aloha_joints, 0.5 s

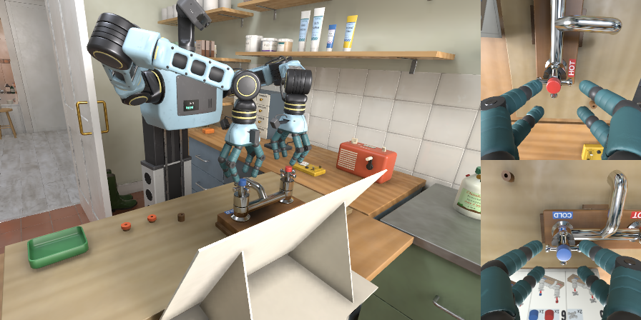R joints 125 36 -129 94 -63 73 145, 507 -191 181, 0 0 -100, 18 98 0, 42, tips 19 -29 131, 19 29 131, -19 29 131, -19 -29 131. L joints 106 4 -107 63 -68 85 -134, 535 -3 187, -1 0 -100, -99 14 1, 42, tips 19 29 131, 19 -29 131, -19 -29 131, -19 29 131. Torso joints 771. Base. Camera 914 -685 446, -60 72 -34, 76 65 5
[1.857, 0.077, -1.863, 1.092, -1.188, 1.480, -2.332, 0.38, 0.019, 0.029, 0.131, 0.019, -0.029, 0.131, -0.019, -0.029, 0.131, -0.019, 0.029, 0.131, 2.178, 0.622, -2.253, 1.638, -1.091, 1.273, 2.529, 0.37, 0.019, -0.029, 0.131, 0.019, 0.029, 0.131, -0.019, 0.029, 0.131, -0.019, -0.029, 0.131, 0.771, 0.000, 0.000, 0.000]

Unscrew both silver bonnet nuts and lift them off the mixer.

[1.833, 0.027, -1.861, 1.028, -1.200, 1.473, -2.380, 0.38, 0.019, 0.029, 0.131, 0.019, -0.030, 0.131, -0.019, -0.030, 0.131, -0.019, 0.029, 0.131, 2.178, 0.621, -2.253, 1.637, -1.091, 1.273, 2.530, 0.38, 0.019, -0.028, 0.131, 0.019, 0.029, 0.131, -0.019, 0.029, 0.131, -0.019, -0.029, 0.131, 0.771, 0.000, 0.000, 0.000]
